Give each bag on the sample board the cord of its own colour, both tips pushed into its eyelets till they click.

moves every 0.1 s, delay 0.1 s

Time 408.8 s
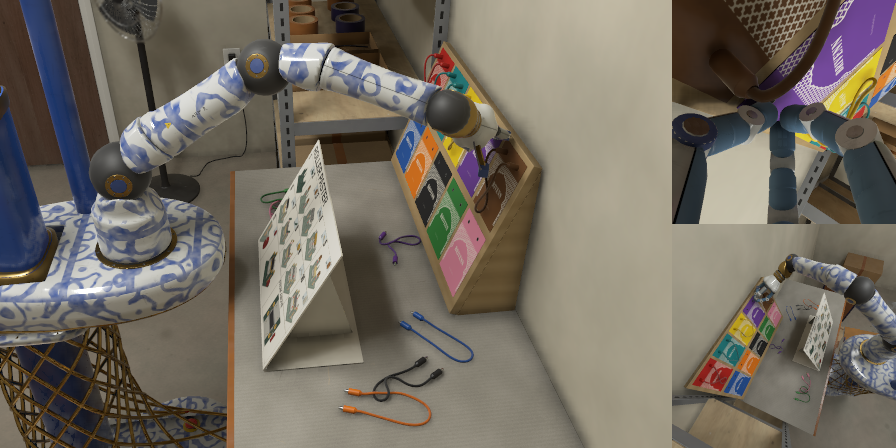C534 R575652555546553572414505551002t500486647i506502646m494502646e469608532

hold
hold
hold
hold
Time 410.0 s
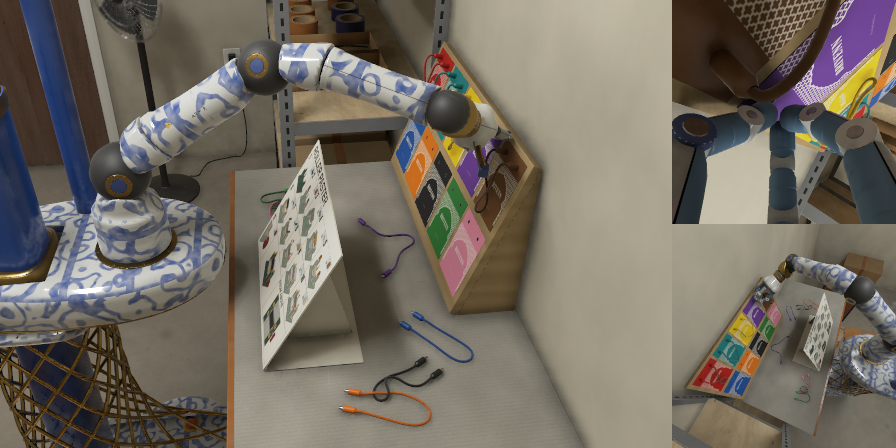C534 R575652555546553572414505551002t500486647i506502646m494502646e469608532

hold
hold
hold
hold
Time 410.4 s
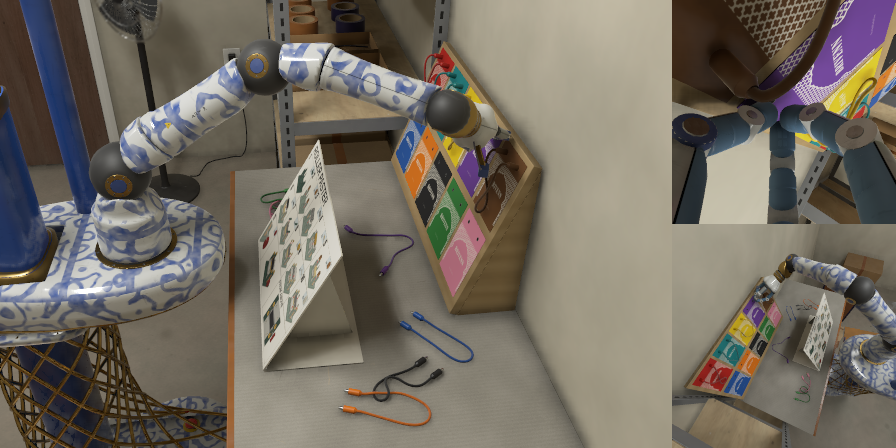C534 R575652555546553572414505551002t500486647i506502646m494502646e469608532

hold
hold
hold
hold
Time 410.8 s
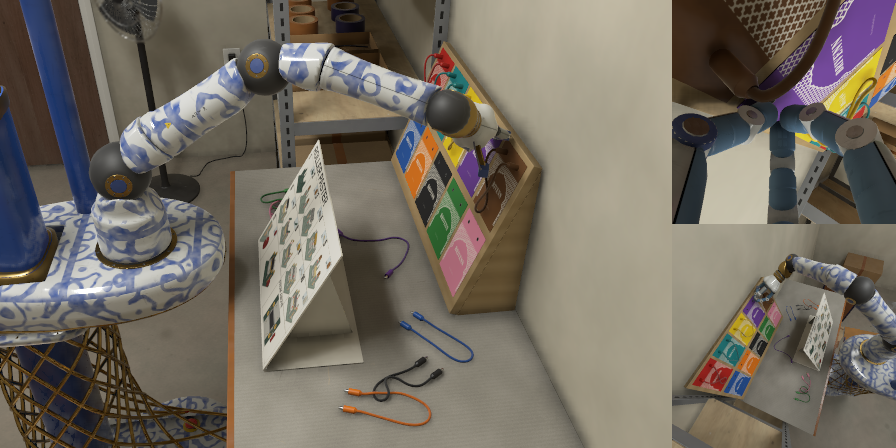C534 R575652555546553572414505551002t500486647i506502646m494502646e469608532

hold
hold
hold
hold
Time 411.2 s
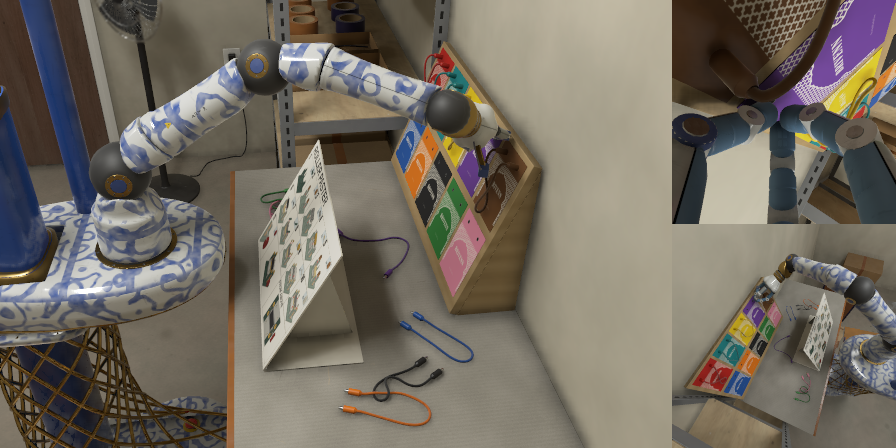C534 R575652555546553572414505551002t500486647i506502646m494502646e469608532

hold
hold
hold
hold
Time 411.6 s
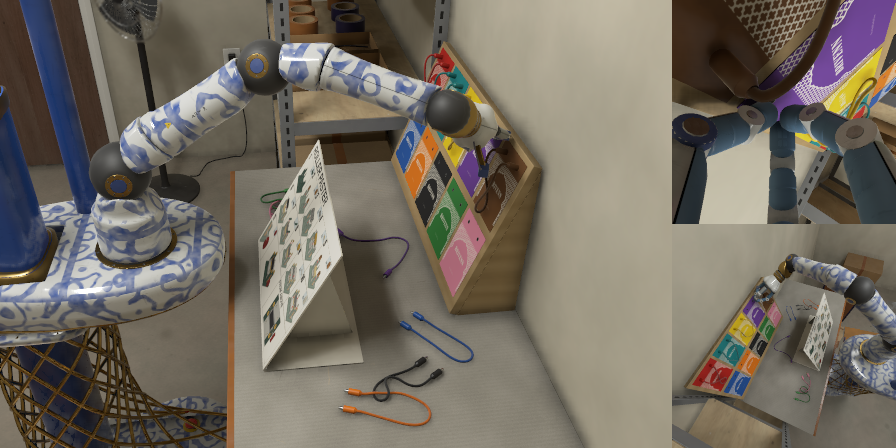C534 R575652555546553572414505551002t500486647i506502646m494502646e469608532

hold
hold
hold
hold
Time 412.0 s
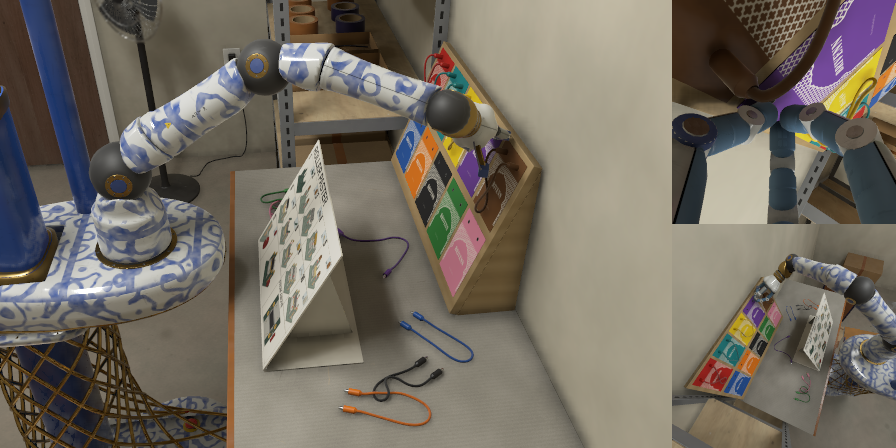C534 R575652555546553572414505551002t500486647i506502646m494502646e469608532

hold
hold
hold
hold
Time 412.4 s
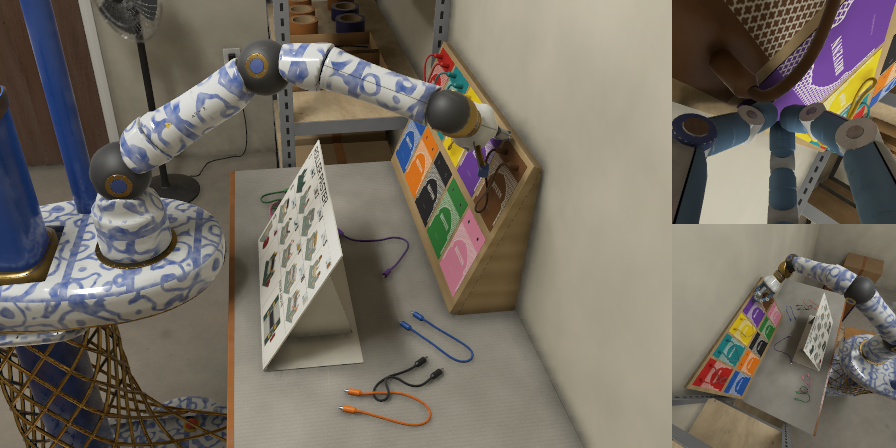C534 R575652555546553572414505551002t500486647i506502646m494502646e469608532

hold
hold
hold
hold
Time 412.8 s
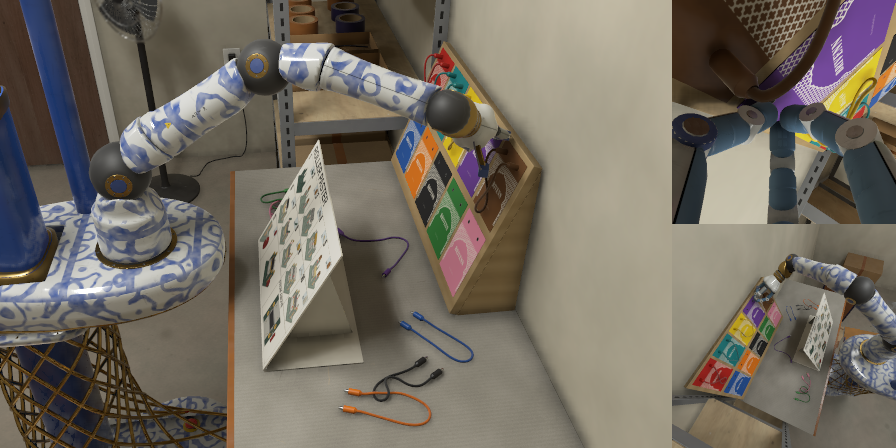C534 R575652555546553572414505551002t500486647i506502646m494502646e469608532

hold
hold
hold
hold
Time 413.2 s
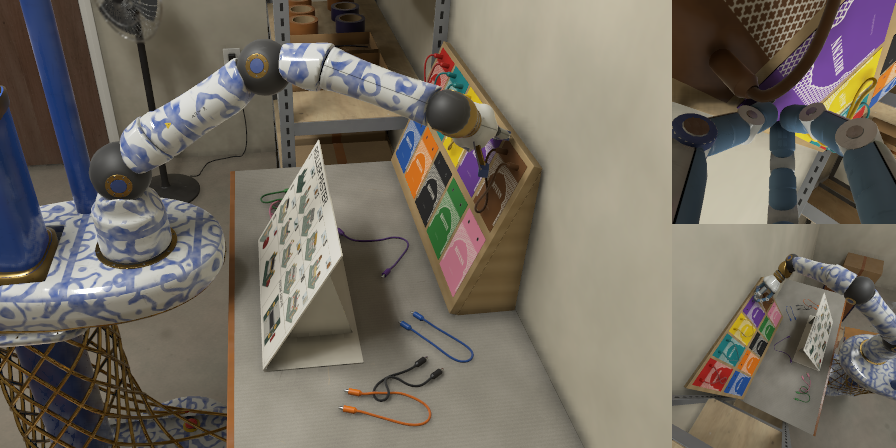C534 R575652555546553572414505551002t500486647i506502646m494502646e469608532

hold
hold
hold
hold
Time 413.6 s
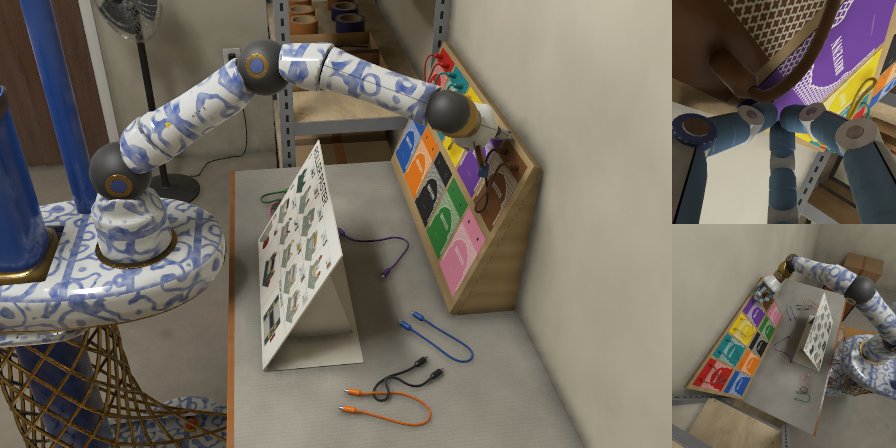C534 R575652555546553572414505551002t500486647i506502646m494502646e469608532

hold
hold
hold
hold
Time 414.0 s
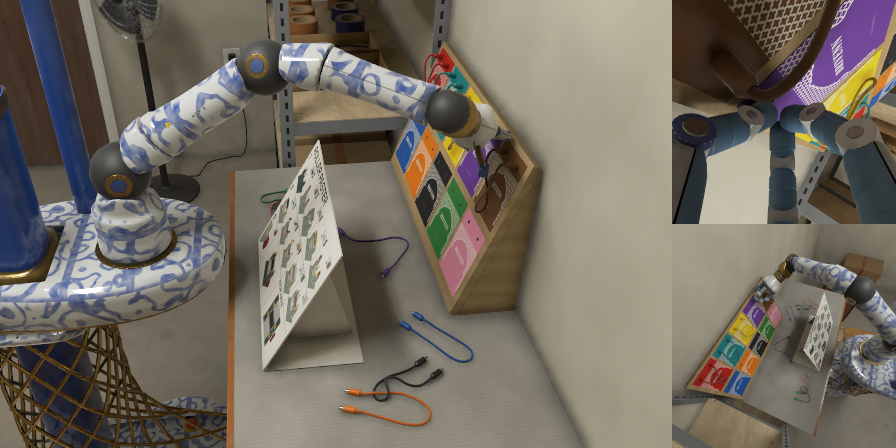C534 R575652555546553572414505551002t500486647i506502646m494502646e469608532

hold
hold
hold
hold
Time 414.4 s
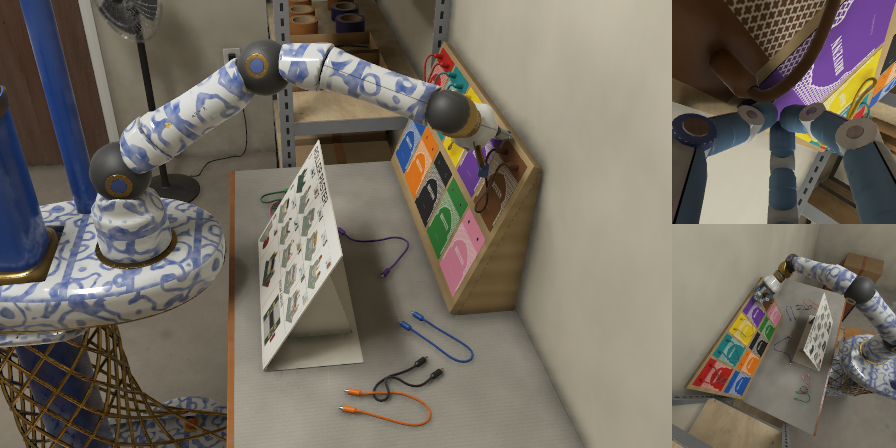C534 R575652555546553572414505551002t500486647i506502646m494502646e469608532

hold
hold
hold
hold
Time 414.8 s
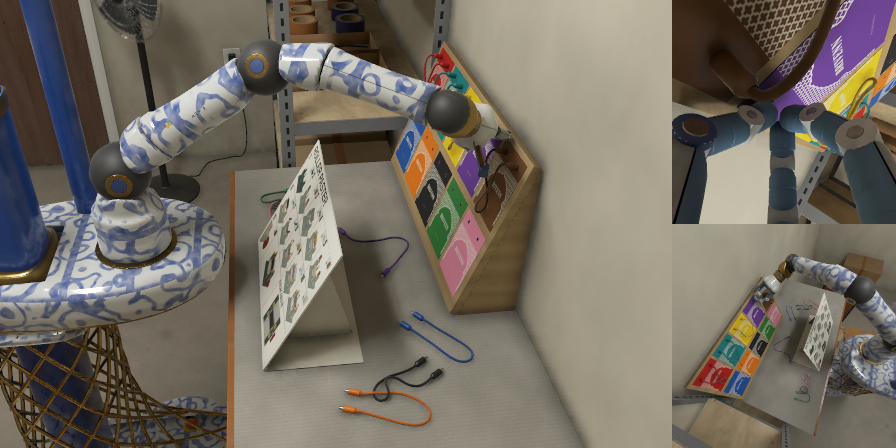C534 R575652555546553572414505551002t500486647i506502646m494502646e469608532

hold
hold
hold
hold
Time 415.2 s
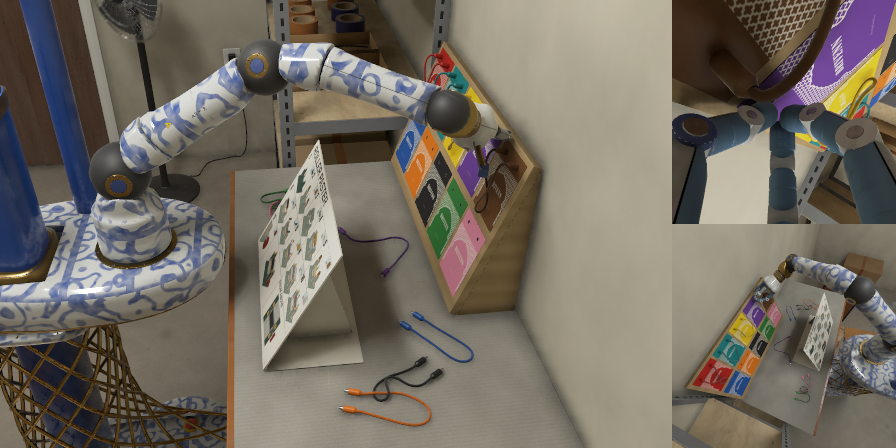C534 R575652555546553572414505551002t500486647i506502646m494502646e469608532

hold
hold
hold
hold
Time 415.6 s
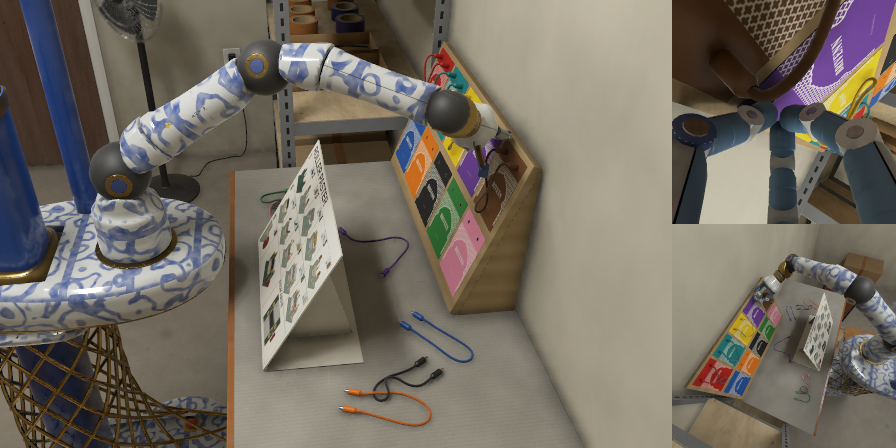C534 R575652555546553572414505551002t500486647i506502646m494502646e469608532

hold
hold
hold
hold
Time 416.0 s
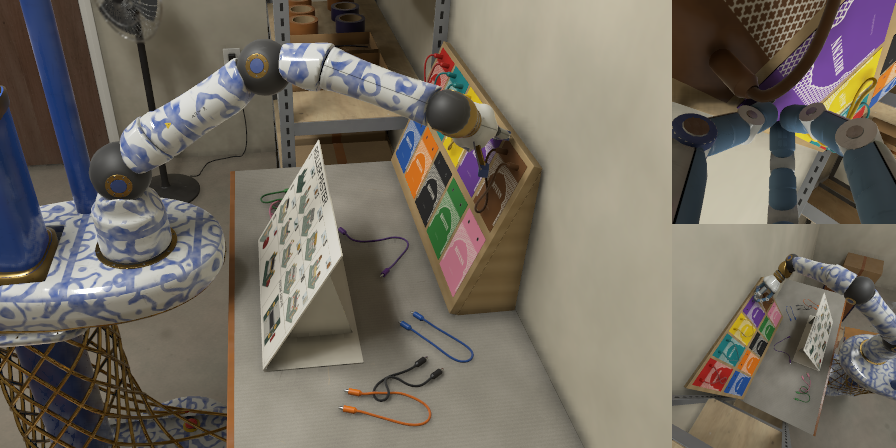C534 R575652555546553572414505551002t500486647i506502646m494502646e469608532

hold
hold
hold
hold
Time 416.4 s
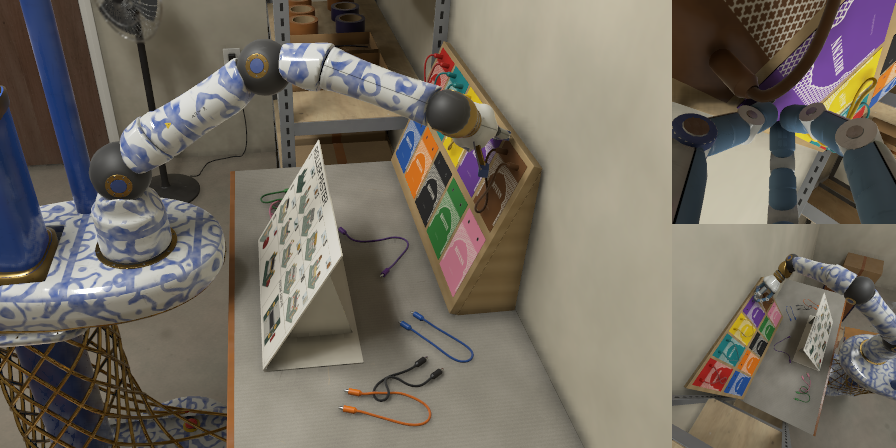C534 R575652555546553572414505551002t500486647i506502646m494502646e469608532

hold
hold
hold
hold
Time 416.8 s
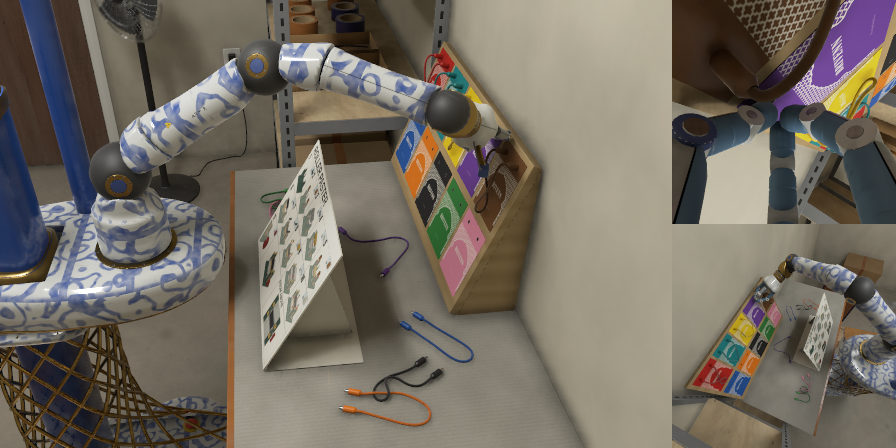C534 R575652555546553572414505551002t500486647i506502646m494502646e469608532

hold
R496498499t500499500i506505501m494505501
R491496497t500495500i510507501m489507501
R480491496i510507501
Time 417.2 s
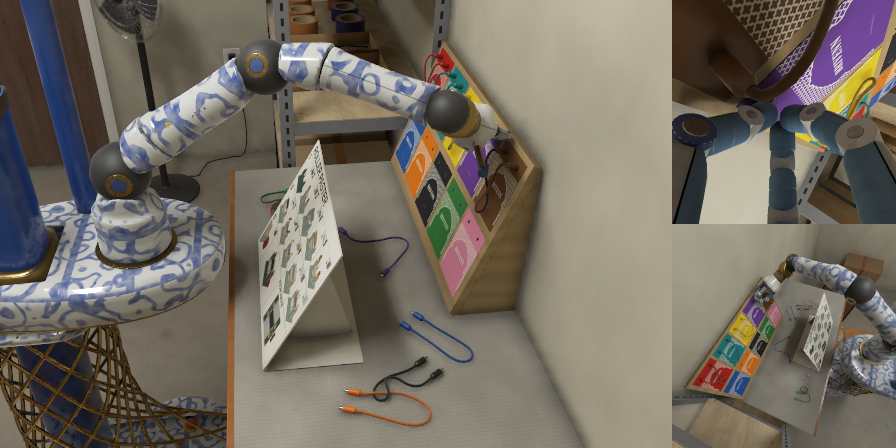C534 R575652555546553572414505551003t500486647i507503646m493503646e468608532

R469488495t500496500
R463488495498498499500
R463492498495494497500
R468505505490487494500
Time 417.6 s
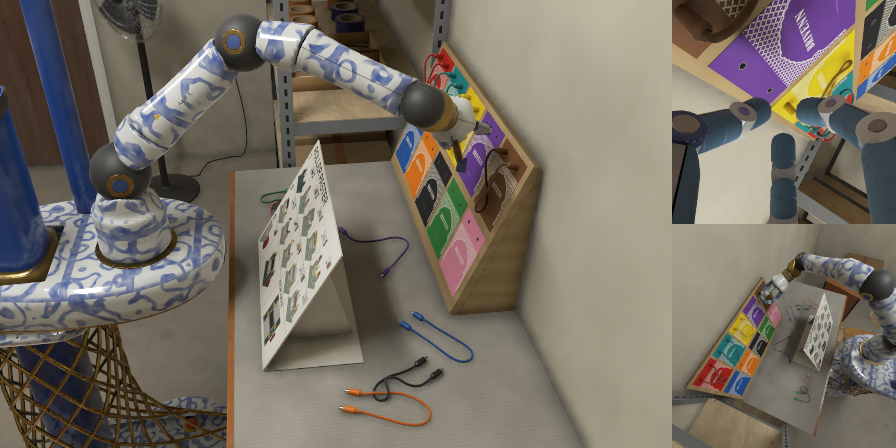C534 R562648553546553571414506551022t500481647i516509647m484509647e459596533

R475518512484481490500
R483526516482477488500
R487528517483476488500
R489529517485475489500
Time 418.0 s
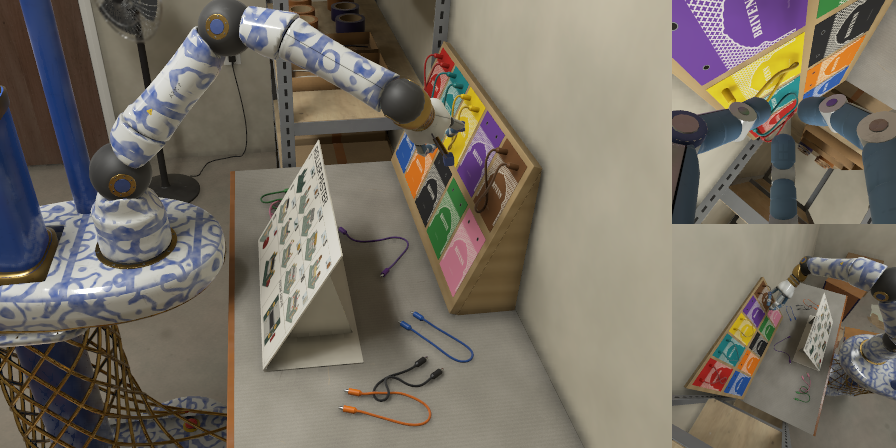C534 R551654557536561570407528524022t500481647i517510647m483509647e454592536

R490529516486474489500
R490529517487474488500
R490529518488474488500
R490528517489473489500
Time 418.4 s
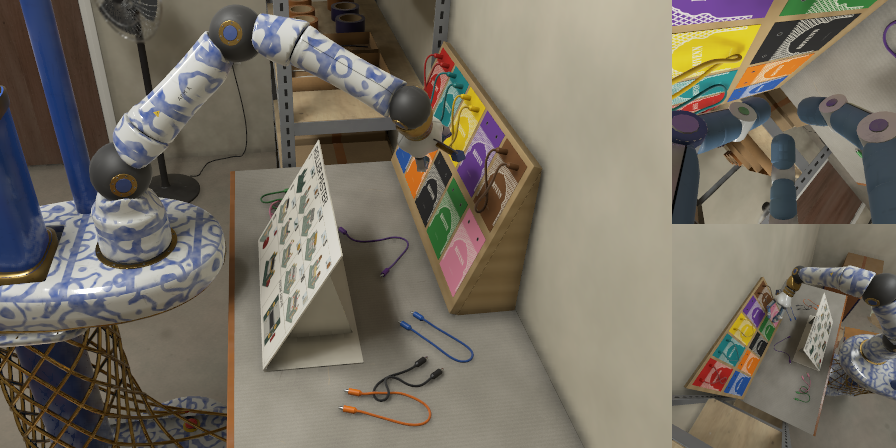C534 R546668565522571567413546480022t500481647i517510647m483509647e457596540

R490529517490473490500
R489529517491473490500
R489528517492472490500
R490528517493471491500
